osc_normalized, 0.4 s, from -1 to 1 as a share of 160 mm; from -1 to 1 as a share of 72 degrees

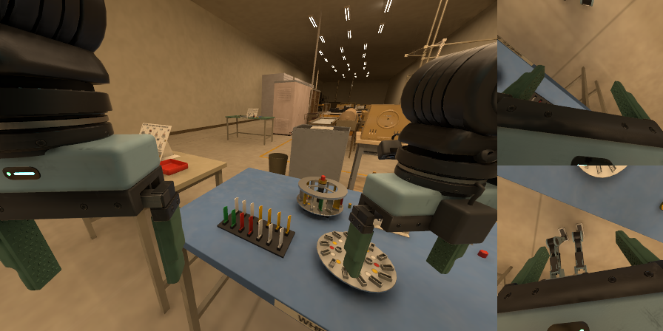R 379 -207 236, 0 0 -100, 0 -100 0, 110. L 345 121 290, 0 0 -100, 0 100 0, 110. Base. Camera 228 -4 434, 94 -4 -35, -5 -100 0

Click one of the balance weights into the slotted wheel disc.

[0.000, 0.000, 0.000, 0.000, 0.000, 0.000, -1.00, 0.000, 0.000, 0.000, 0.000, 0.000, 0.000, -1.00, 0.029, -0.026, -0.009]
